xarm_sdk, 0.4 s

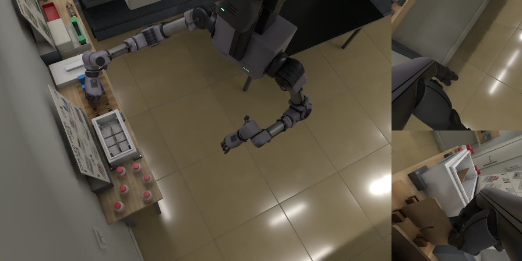R 583 -498 963, 48 -14 -86, 37 93 5, 0, tips 15 39 124, 21 52 126, 5 53 125, -11 40 60, -27 37 54. L 241 204 872, -22 25 -94, -67 66 33, 96, tips 15 12 123, 26 -105 124, 5 -106 125, -16 -106 122, -40 -102 103. Base. Camera 856 296 2369, -33 -18 -93, -63 77 7
right.set_servo_cartesian([582.7, -498.2, 962.9, 176.4, 30.1, 156.5])
right.set_gripper_position(0)
right.move_thumb(14.7, 38.9, 124.2)
right.move_index(20.8, 52.2, 126.0)
right.move_middle(5.0, 52.6, 125.0)
right.move_ring(-11.5, 40.4, 59.8)
right.move_little(-27.1, 37.4, 54.4)
left.set_servo_cartesian([241.2, 204.1, 872.1, 160.8, 1.4, -135.0])
left.set_gripper_position(850)
left.move_thumb(15.0, 12.0, 123.1)
left.move_index(25.9, -105.4, 124.4)
left.move_middle(5.0, -106.2, 125.3)
left.move_ring(-16.1, -106.3, 121.7)
left.move_little(-39.7, -102.0, 103.2)
base.move(0.0, 0.0, 0.0)

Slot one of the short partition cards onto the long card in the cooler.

right.set_servo_cartesian([603.7, -448.1, 1024.5, 176.0, 29.7, 156.4])
right.move_thumb(15.9, 51.0, 120.3)
right.move_index(19.9, 44.5, 123.2)
right.move_middle(5.0, 47.3, 123.1)
right.move_ring(-11.5, 41.4, 56.8)
right.move_little(-27.1, 38.4, 52.4)
left.set_servo_cartesian([241.3, 204.2, 872.2, 160.8, 1.5, -135.0])
left.move_thumb(15.0, 11.9, 123.1)
base.move(0.3, -0.1, 0.0)
